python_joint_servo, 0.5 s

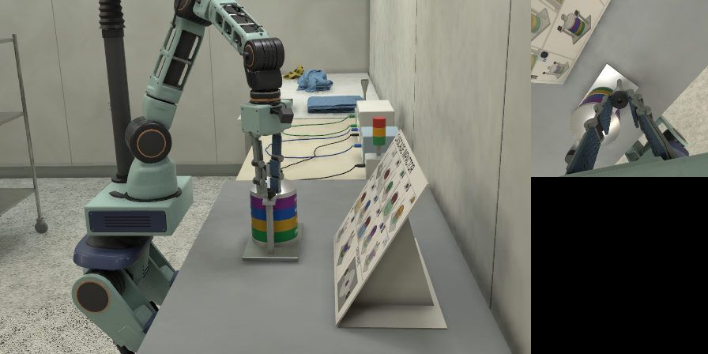R joints 155 -22 105 107 23 68 -20, 362 -251 1030, 0 0 -100, -63 -78 0, 29. Torso joints 304. Base. Camera 501 -1590 1442, -10 95 -28, 99 10 -4
arm.servo_j([2.712, -0.389, 1.825, 1.873, 0.405, 1.195, -0.341])
arm.gripper.move(0.029)
torso.move(0.304)
base.move(0.000, 0.000, 0.000)

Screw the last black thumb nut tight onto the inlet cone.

arm.servo_j([2.651, -0.608, 1.609, 1.873, 0.624, 1.304, 0.407])
arm.gripper.move(0.023)
